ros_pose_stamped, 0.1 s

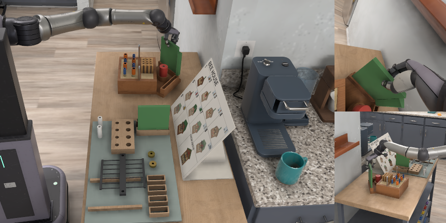R 218 -772 994, 2 -2 -100, 48 -88 2, 7, tips 13 29 104, 20 50 105, 5 49 105, -8 37 47. Base. Camera -1289 -403 1897, 74 -19 -65, -19 -98 6
pose: {position: {x: 0.2184, y: -0.7721, z: 0.9938}, orientation: {x: 0.969, y: 0.247, z: 0.007, w: 0.010}}
gripper: {position: 0.0074}
thumb: {thumb_x: 0.0132, thumb_y: 0.0294, thumb_z: 0.1040}
index: {index_x: 0.0199, index_y: 0.0496, index_z: 0.1051}
middle: {middle_x: 0.0054, middle_y: 0.0492, middle_z: 0.1048}
ring: {ring_x: -0.0084, ring_y: 0.0365, ring_z: 0.0466}
base: {forward: 0.0000, left: 0.0000, turn_left: 0.000}

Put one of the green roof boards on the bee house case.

pose: {position: {x: 0.2183, y: -0.7722, z: 0.9858}, orientation: {x: 0.969, y: 0.247, z: 0.002, w: 0.009}}
gripper: {position: 0.0000}
thumb: {thumb_x: 0.0142, thumb_y: 0.0415, thumb_z: 0.0997}
index: {index_x: 0.0188, index_y: 0.0432, index_z: 0.1029}
middle: {middle_x: 0.0050, middle_y: 0.0436, middle_z: 0.1021}
ring: {ring_x: -0.0084, ring_y: 0.0366, ring_z: 0.0466}
base: {forward: -0.0002, left: -0.0002, turn_left: 0.000}
